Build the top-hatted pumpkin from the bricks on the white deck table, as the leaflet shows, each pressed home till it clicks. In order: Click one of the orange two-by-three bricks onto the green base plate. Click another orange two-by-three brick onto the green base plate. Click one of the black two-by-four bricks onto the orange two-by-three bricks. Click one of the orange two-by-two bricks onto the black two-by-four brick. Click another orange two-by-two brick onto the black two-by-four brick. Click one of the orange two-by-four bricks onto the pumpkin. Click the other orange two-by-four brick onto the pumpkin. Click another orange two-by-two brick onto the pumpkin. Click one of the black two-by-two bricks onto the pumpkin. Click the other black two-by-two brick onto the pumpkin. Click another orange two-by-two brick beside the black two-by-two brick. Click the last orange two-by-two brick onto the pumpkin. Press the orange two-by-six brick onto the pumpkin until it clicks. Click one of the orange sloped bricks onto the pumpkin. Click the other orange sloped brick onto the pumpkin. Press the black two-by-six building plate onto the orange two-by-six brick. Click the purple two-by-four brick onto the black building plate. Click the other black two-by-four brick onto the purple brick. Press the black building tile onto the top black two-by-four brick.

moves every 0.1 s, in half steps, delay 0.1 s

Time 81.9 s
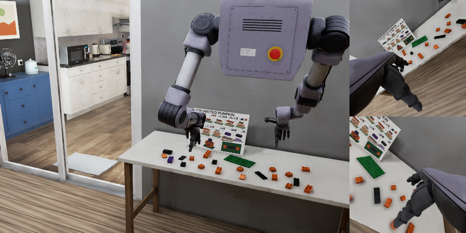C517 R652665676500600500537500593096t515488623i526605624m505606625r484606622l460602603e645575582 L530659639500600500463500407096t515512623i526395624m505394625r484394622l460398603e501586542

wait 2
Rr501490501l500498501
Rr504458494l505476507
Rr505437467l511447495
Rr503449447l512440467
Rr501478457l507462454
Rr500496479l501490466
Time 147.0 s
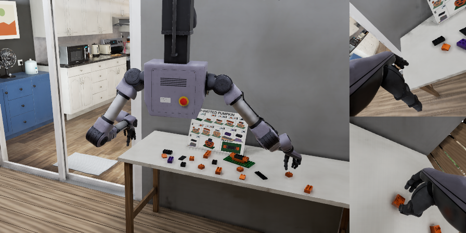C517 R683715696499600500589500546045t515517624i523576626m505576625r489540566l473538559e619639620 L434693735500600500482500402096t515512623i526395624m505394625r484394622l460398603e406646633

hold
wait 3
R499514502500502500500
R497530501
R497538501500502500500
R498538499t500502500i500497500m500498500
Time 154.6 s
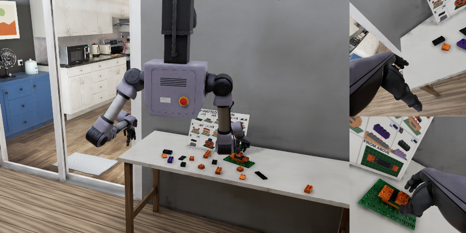C517 R616709743499600500567501574045t515517624i523576626m505576625r489540566l473537559e573662648 L434693735500600500482500402096t515512623i526395624m505394625r484394622l460398603e406646633

R580494417500540500500
R589504406498546499500
R594508400498548499500
R598510398498550499500
R594512400500548500500
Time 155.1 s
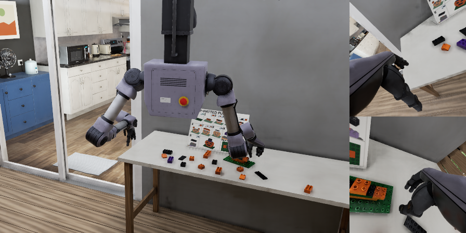C517 R637708720499600500589501545045t515517624i523576626m505576625r489540566l473537559e589659631 L434693735500600500482500402096t515512623i526395624m505394625r484394622l460398603e405646633

R595512399500548500500
R598510398498550499500
R598510398498550499500
R594510400498548499500
R594510400498548499500
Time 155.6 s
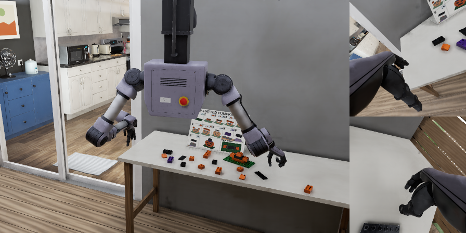C517 R663711693499600501600501500045t515517624i523576626m505576625r489540566l473537559e609646616 L434693735500600500482500402096t515512623i526395624m505394625r484394622l460398603e405646633

R594510400498548499500
R594510400498548499500
R589508406498546499500
R580508417498540499500
R563506433498532499500
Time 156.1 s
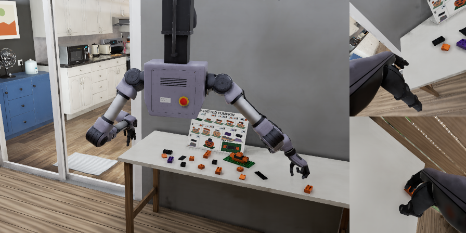C517 R687714666499600500590501457045t515517624i523576626m505576625r489540566l473537559e622633612 L434693735500600500482500402096t515512623i526395624m505394625r484394622l460398603e405646633

R541504455498522499500
R523504474501512498500
R511502490501506498500
R502500497498502499500
hold
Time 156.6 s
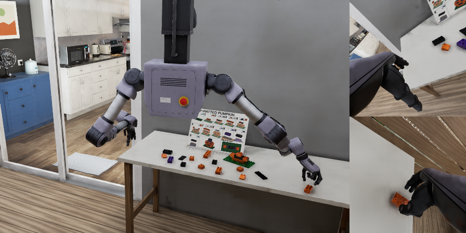C517 R698715654500600501581501441045t515517624i523576626m505576625r489540566l473537559e625631614 L434693735500600500482500402096t515512623i526395624m505394625r484394622l460398603e406646633

hold
R500516500
R501530498
R498538499
R498538499t500502500i500497500m500498500
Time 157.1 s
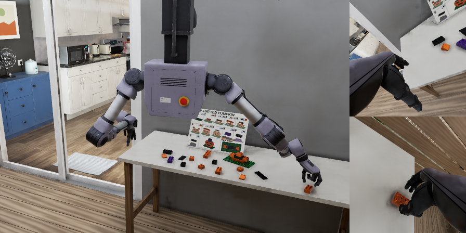C517 R698718654500600500581500441045t515517624i523576626m505576625r489540566l473537559e623634617 L434693735500600500482500402096t515512623i526395624m505394625r484394622l460398603e406646633

R500532500t500505500i499494500m500495500
R499522502t500508500i499491500m500492500
R500512500t500510500i499490500m500490500
Rt500510500i499494500m500490500
R500500500t500499500i500498499m500499500
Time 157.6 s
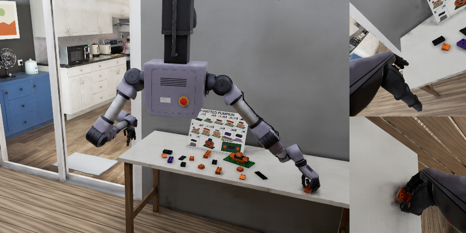C517 R697725654500600500581500441030t515524624i522568626m505568625r489540566l473537559e619639622 L434693735500600500482500402096t515512623i526395624m505394625r484394622l460398603e406646633

Rt502512497i499493498m500495498r500500499l500501499
Rt503526492i499487496m500490495r500500497l500500498
Rt504535486i499482494m500485493l500500497
R500498500t504533487m500485493r500500497
R498490503500498500500t504534487i498480494m500483493r500500497l500500498
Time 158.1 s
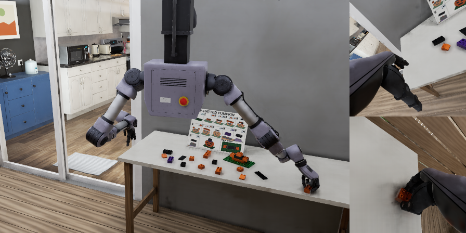C517 R697725654500600500581500441026t515526624i522566625m505566625r489540563l473537557e619640622 L434693735500600500482500402096t515512623i526395624m505394625r484394622l460398603e406646633

R492480509500494500500l500500498
R478472524500486500500r500500497l500500498
R461468542500476500500
R440470565500466500500t504533487i498481493r500501497l500501498
R426476581501458503500
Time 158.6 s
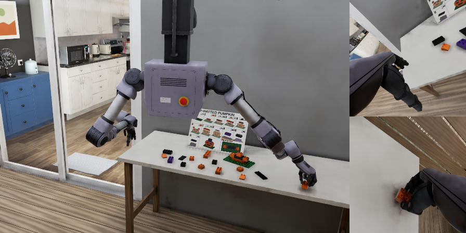C517 R693719660500600500587500450025t514526624i522566626m505566625r489540559l473537554e621636616 L434693735500600500482500402096t515512623i526395624m505394625r484394622l460398603e406646633

R418480591501454503500t504532488i499482494m500484494l500501498
R415482591502452501500r500501499
R413482595502450501500
R413482595502450501500t504531488m500485493r500501499l500501499
R412482597500450500500t504531489i499483494r500501499
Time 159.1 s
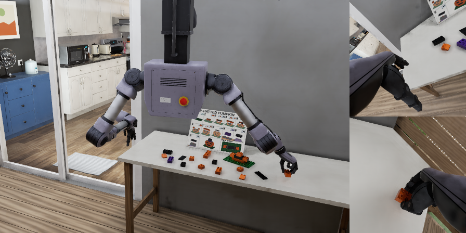C517 R672713683500600500600500490025t514525624i522566626m505566626r488541557l473539552e614642613 L434693735500600500482500402096t515512623i526395624m505394625r484394622l460398603e406646633

R416484594500452500500r500501499l500501499
R414482593502452501500l500501500
R414482593502450501500
R414482593502450501500
R416484594502452501500
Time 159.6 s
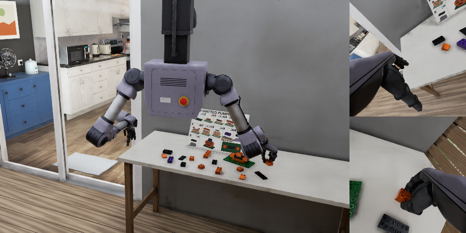C517 R649708709500600500593500536025t514525624i522565626m505566625r488543556l472540551e599653622 L434693735500600500482500402096t515512623i526395624m505394625r484394622l460398603e406646633

R419486589500454500500
R424488585500456500500
R435496570501462503500
R449506554501470503500
R469510533500482500500
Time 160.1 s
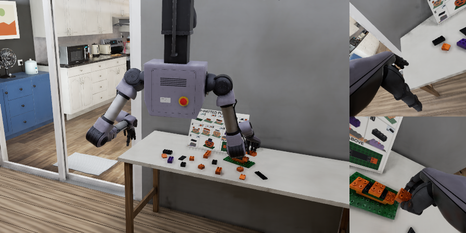C517 R628705733500600500571500570025t514525624i522565626m505566625r488543556l472540551e584661638 L434693735500600500482500402096t515512623i526395624m505394625r484394622l460398603e406646633

R483510518500490500500
R494506506
R500502500502498501500
hold
hold
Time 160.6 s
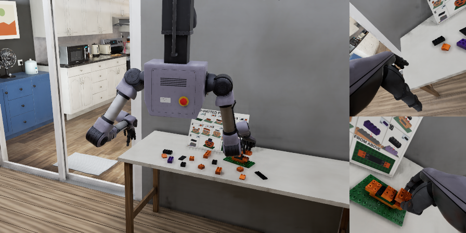C517 R623707738499600500564500577025t514525624i522565626m505566625r488543556l472540551e581661642 L434693735500600500482500402096t515512623i526395624m505394625r484394622l460398603e406646633

hold
hold
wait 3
R500516500500502500500
R500530500
R497524501500502500500
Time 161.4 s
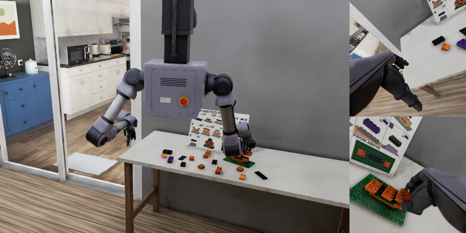C517 R623709737499600500564500577025t514525624i522565626m505566625r488543556l472540551e581661641 L434693735500600500482500402096t515512623i526395624m505394625r484394622l460398603e406646633

R497512501
R499508502
R499508502
R500508500t505531489
R498508499
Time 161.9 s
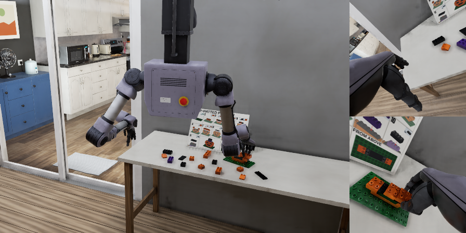C517 R623713738499600500565500576025t514525624i522565626m505566625r488543556l472540551e579662642 L434693735500600500482500402096t515512623i526395624m505394625r484394622l460398603e406646633

R498512496
R497520493
R496524491497502501500
R494528490496502502500t505533487
R494524490t506535487i499483494m500485494
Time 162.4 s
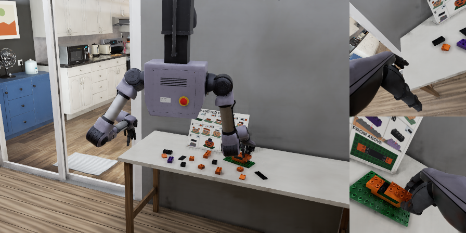C517 R623714738500600501565500576025t514525624i522565625m505565625r488543556l472540551e579662642 L434693735500600500482500402096t515512623i526395624m505394625r484394622l460398603e406646633

Rt504535487i499482494m500484494
hold
hold
R497512493t502518495i499491497m500492497
R500502500500500500500t501500500i500499500m500499500
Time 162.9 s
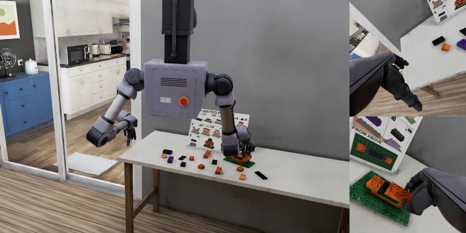C517 R623714738499600501565500576025t514525624i522565625m505566625r488543556l472540551e579662642 L434693735500600500482500402096t515512623i526395624m505394625r484394622l460398603e406646633

R500500500t500499500i500501500m500500499
Rm500501500
Rt500501500i500501500
Rt500500499i500501500m500501500
Rt500496500i500505500m500505500r500500501
Rt501493500i501509500m500510500r500498505l500499504
Rm500508500r500499505l501497505
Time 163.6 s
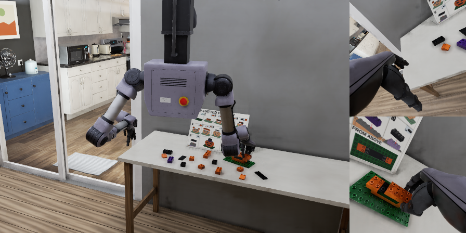C517 R623714738499600501565500576032t514521624i522568625m505569625r488543556l472540551e579662642 L434693735500600500482500402096t515512623i526395624m505394625r484394622l460398603e406646633

Rt501498500r500499505l501498506
Rr500499505l500499504
Rr500499505l500500503
Rl500500502
hold
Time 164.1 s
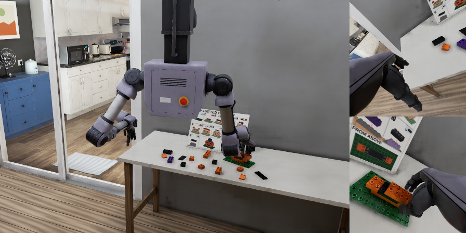C517 R623714738499600501565500576045t515517624i523576626m505577625r489540564l473538558e579662642 L434693735500600500482500402096t515512623i526395624m505394625r484394622l460398603e406646633

hold
R500486500
R501470498500504500500
R501458487500514500500
R500454472500524500500
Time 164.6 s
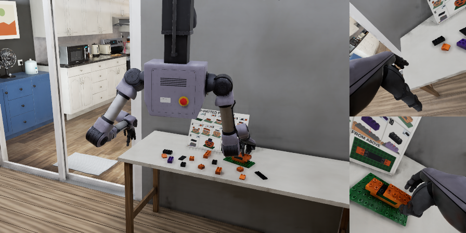C517 R623710737499600501567500574045t515517624i523576626m505577625r489540566l473538559e579662642 L434693735500600500482500402096t515512623i526395624m505394625r484394622l460398603e406646633

R499466451500536500500
R500482430500546500500
R499500411497556501500
R499514400497562501500
R500524395498564499500
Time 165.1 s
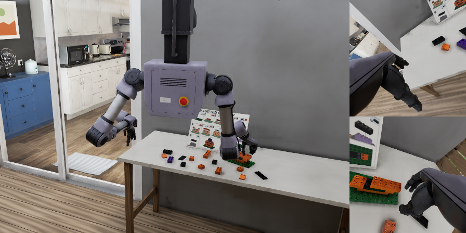C517 R623704720499600501591500541045t515517624i523576626m505577625r489540566l473538559e576662633 L434693735500600500482500402096t515512623i526395624m505394625r484394622l460398603e406646633

R499528392498564499500
R500528395497562501500
R499528400497560501500
R501524417498552499500
R501520433498542499500
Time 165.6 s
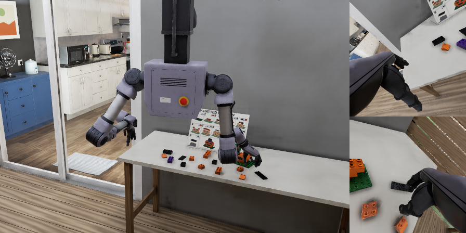C517 R622711692500600501599500486045t515517624i523576626m505577625r489540566l473538559e572661619 L434693735500600500482500402096t515512623i526395624m505394625r484394622l460398603e406646633

R500514453497528501500
R499508474497516501500
hold
hold
R500500500500500500500
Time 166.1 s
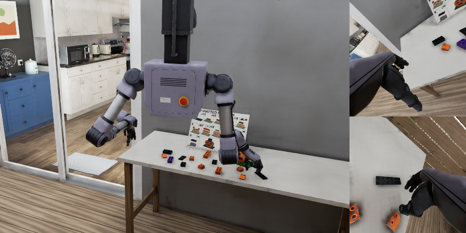C517 R622713684500600500595500468045t515517624i523576626m505577625r489540566l473538559e572660614 L434693735500600500482500402096t515512623i526395624m505394625r484394622l460398603e406646633

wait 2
B501507500
B504520500
B507535500
B510547501
B511554501
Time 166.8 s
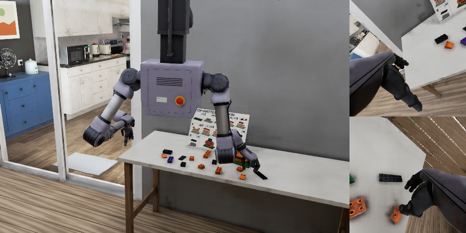C517 R616713686500600500595500468045t515517624i523576626m505577625r489540566l473538559e564660617 L427693737500600500482500402096t515512623i526395624m505394625r484394622l460398603e398646636

B512558501
B512559501
B511555501
B510548500
B507536500
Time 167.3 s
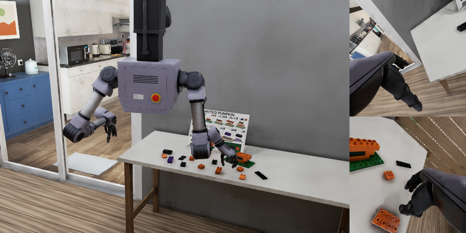C517 R585713699500600500595500468045t515517624i523576626m505577625r489540566l473538559e536660629 L397693749500600500482500402096t515512623i526395624m505394625r484394622l460398603e369646647

B504523500
B502509500
hold
hold
hold
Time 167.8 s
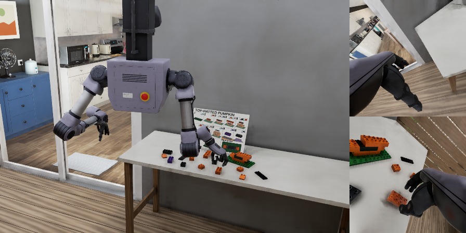C517 R575713703500600500595500468045t515517624i523576626m505577625r489540566l473538559e525660633 L387693753500600500482500402096t515512623i526395624m505394625r484394622l460398603e359646651

hold
hold
hold
hold
hold
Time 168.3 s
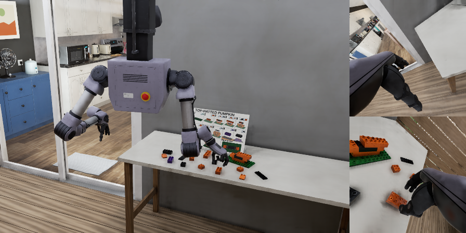C517 R575713703500600500595500468045t515517624i523576626m505577625r489540566l473538559e525660633 L387693753500600500482500402096t515512623i526395624m505394625r484394622l460398603e359646651

hold
hold
hold
R498520499
R498538499
R498544499
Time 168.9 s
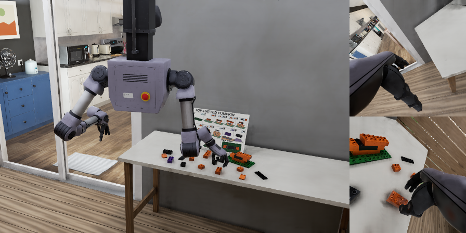C517 R575716703500600500595500468045t515517624i523576626m505577625r489540566l473538559e525660633 L387693753500600500482500402096t515512623i526395624m505394625r484394622l460398603e359646651

R500538500t500501501i500498500m500499501
R500532500t500505501i499494500m500496501
R500522500t500508500i499491500m500492500
R500512500t500511500i499490500m500490500
Rt500511500i499494500m500489500
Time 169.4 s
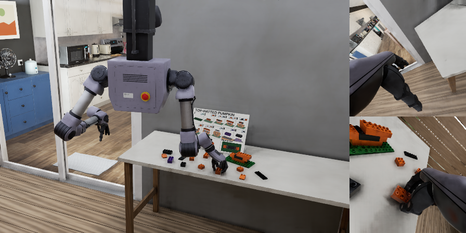C517 R575725703500600500595500468033t515523625i522569626m505571625r489540566l473538559e523660635 L387693753500600500482500402096t515512623i526395624m505394625r484394622l460398603e359646651

Rt500499500i500499500m500495500
Rt501507497i500495498m500497498
Rt502521493i499488496m500492495r500500498l500500498
Rt504534488i499483495m500487494r500500497
R502498501t504536486i499482494m500485493l500500497
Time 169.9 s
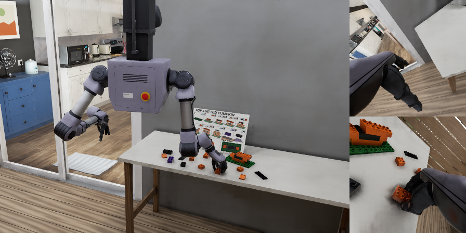C517 R575725703500600500595500468027t515525624i522566625m505566625r489540565l473538558e523660635 L387693753500600500482500402096t515512623i526395624m505394625r484394622l460398603e359646651

R504490505500496500500r500500497
R506478513500490500500r500500497l500500498
R519466530500476500500m500484494l500500498
R534458553500460500500r500501497l500500498
R548456575500446500500
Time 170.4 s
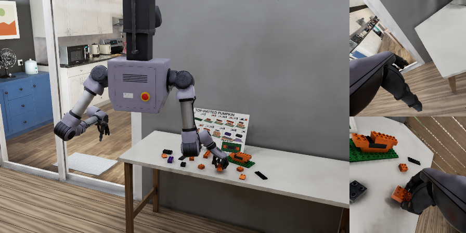C517 R578720707500600500598500481025t514526624i522566625m505567625r489540560l473538555e526660635 L387693753500600500482500402096t515512623i526395624m505394625r484394622l460398603e359646651

R557458592500434500500i498481494m500484493r500501497l500501498
R562462602502430501500
R566464604502426501500
R564466603502428501500r500501499l500501498
R562470600503430499500
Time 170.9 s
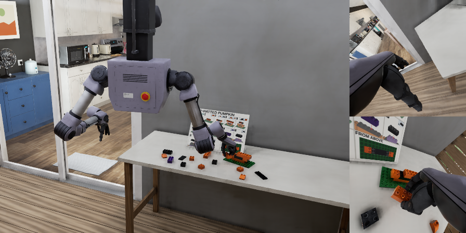C517 R594709732499600499591501542025t514526624i522566626m505567625r488542557l473539553e544657643 L387693753500600500482500402096t515512623i526395624m505394625r484394622l460398603e359646651

R552482585503442499500
R542492567503452499500
R525502543502468501500
R516506524502482501500t505533487l500501500
R507506509
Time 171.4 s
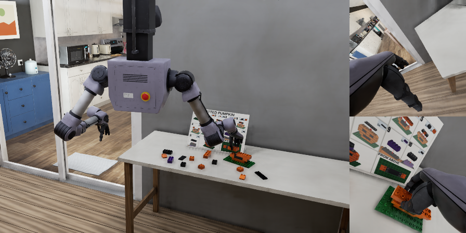C517 R606706750499600500565501576025t514526624i522566626m505567625r488543556l472539551e558652656 L387693753500600500482500402096t515512623i526395624m505394625r484394622l460398603e359646651

hold
hold
hold
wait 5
R502516501
R502530501503500499500
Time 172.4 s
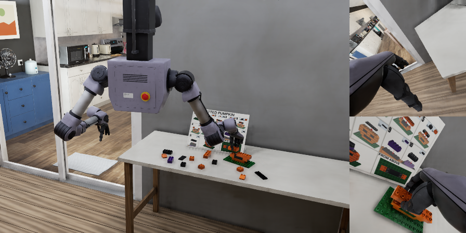C517 R606707751499600501564500577025t514526624i522566626m505567625r488543556l472540551e558652657 L387693753500600500482500402096t515512623i526395624m505394625r484394622l460398603e359646651

R501526498504500500500
R502514497
R504508498
R502506501
R500506500
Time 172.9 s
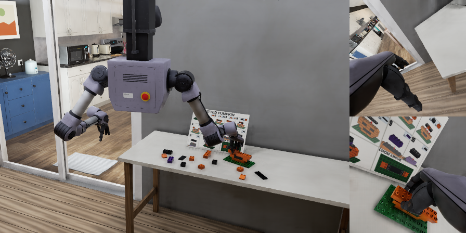C517 R607712751499600502564499577025t514526624i522566626m505567625r488543556l472540551e557653658 L387693753500600500482500402096t515512623i526395624m505394625r484394622l460398603e359646651

R498508499
R498514496
R496520495497502501500
R493526491496502502500
R493530489t506534487
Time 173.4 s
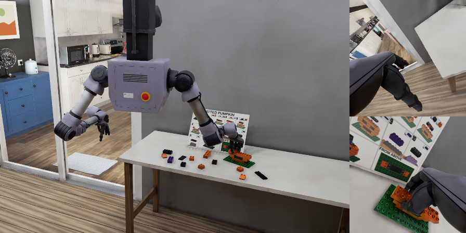C517 R607713751499600502564498577025t514526624i522566626m505566625r488543556l472540551e556653658 L387693753500600500482500402096t515512623i526395624m505394625r484394622l460398603e359646651

hold
Rt504534487
hold
hold
R496512495t502518495i499491497m500492497
R498502499500500500500t501500500i500499500m500499500
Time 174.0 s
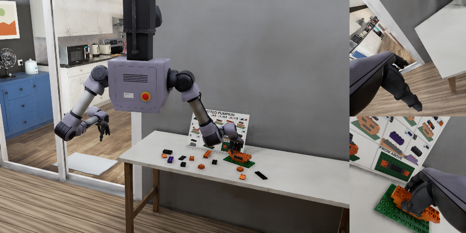C517 R607714751499600502564499577025t514526624i522566625m505566624r488543556l472540551e555653658 L387693753500600500482500402096t515512623i526395624m505394625r484394622l460398603e359646651

R500502500t500499500i500501500m500501500
R500502500
Rt500500499i500501500m500501500
Ri500501500m500501500
Rt500496500i500505500m500505500
Rt501492500i501508499m500509500r500498505l500499504
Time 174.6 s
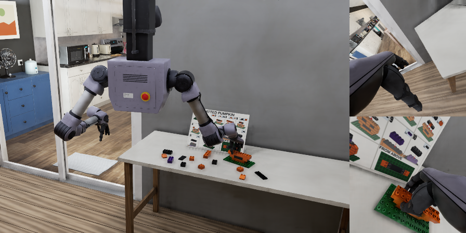C517 R607714751499600502564499577031t514523624i522569626m505569625r488543556l472540551e556653658 L387693753500600500482500402096t515512623i526395624m505394625r484394622l460398603e359646651

Rt501493501i501507500r500498506l501497505
Rt500497500m500504500r500498507l501498506
Rr500499505l500499504
Rt500501500l500500503
Rr500500502l500500502
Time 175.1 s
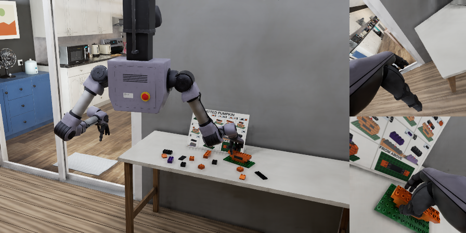C517 R607714751499600502564499577045t515517624i523576626m505577625r489540564l473538558e556653658 L387693753500600500482500402096t515512623i526395624m505394625r484394622l460398603e359646651

hold
hold
R500484500
R497468498
R487456490
R470454480500502500500
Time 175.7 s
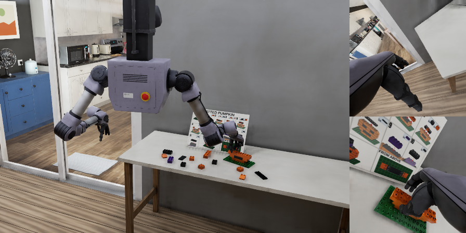C517 R606710751499600502564499577045t515517624i523576626m505577625r489540566l473538559e557653657 L387693753500600500482500402096t515512623i526395624m505394625r484394622l460398603e359646651

R443466466499504502500
R423486454497504501500
R404506443498504499500
R392520435499504502500
R388528433499504502500
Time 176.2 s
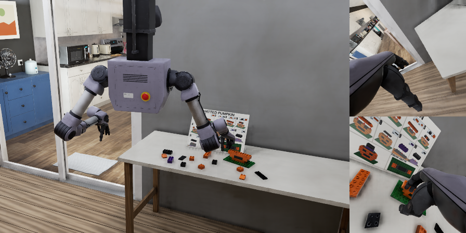C517 R587704739500600502567499575045t515517624i523576626m505577625r489540566l473538559e551655643 L387693753500600500482500402096t515512623i526395624m505394625r484394622l460398603e359646651

R388530433497506501500
R392532435
R400530441499504502500
R414524449500504500500
R430520458498504499500
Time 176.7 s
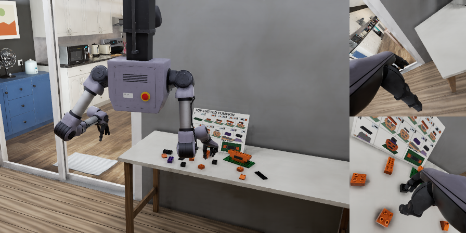C517 R558712722500600501570500571045t515517624i523576626m505577625r489540566l473538559e520659628 L387693753500600500482500402096t515512623i526395624m505394625r484394622l460398603e359646651

R452514471
R473508484
R490504494
hold
R500500500
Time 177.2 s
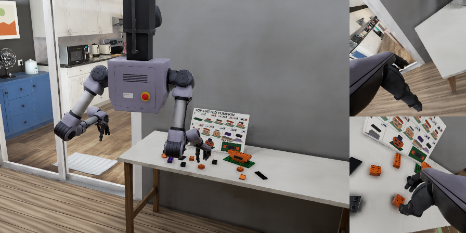C517 R549714717501600500571499571045t515517624i523576626m505577625r489540566l473538559e504656624 L387693753500600500482500402096t515512623i526395624m505394625r484394622l460398603e359646651

hold
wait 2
R500516500
R500530500500502500500
R500538500
R500536500t500502500i500497499m500499500
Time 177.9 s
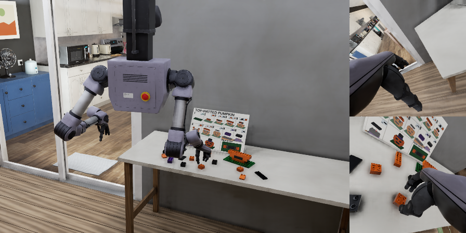C517 R549718717500600500571500570045t515517624i523576626m505577625r489540566l473538559e505657624 L387693753500600500482500402096t515512623i526395624m505394625r484394622l460398603e359646651

R500532500t500505500i499494499m500495500
R500522500t500508500i499491500m500492500
R500512500t500510500i499490500m500490500
Rt500511500i499490500m500489500
Rt500499500i500499500m500499500
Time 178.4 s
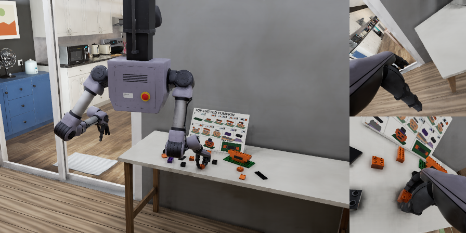C517 R549725717500600500571500570030t515524624i522568625m505569625r489540566l473538559e506657625 L387693753500600500482500402096t515512623i526395624m505394625r484394622l460398603e359646651

Rt501512497i500495498m500497498r500500499l500500499
Rt503526491i499489496m500491495r500500497l500500497
Rt504534487i499484495m500486494
R502498501i499483494r500500497
R505490503t504533487i498481494m500484494r500500497l500500498
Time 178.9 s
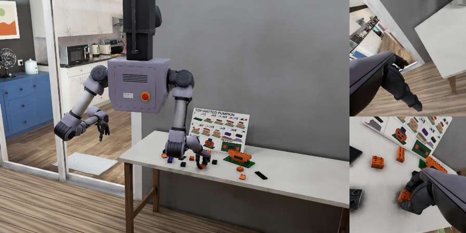C517 R549725717500600500571500570026t515526624i522567625m505567625r489540563l473538557e506657625 L387693753500600500482500402096t515512623i526395624m505394625r484394622l460398603e359646651

R510478506l500500498
R531466514500498500500r500500497l500500498
R556460524r500501497l500501498
R586460535500496500500
R603462545500494500500r500501498l500501498
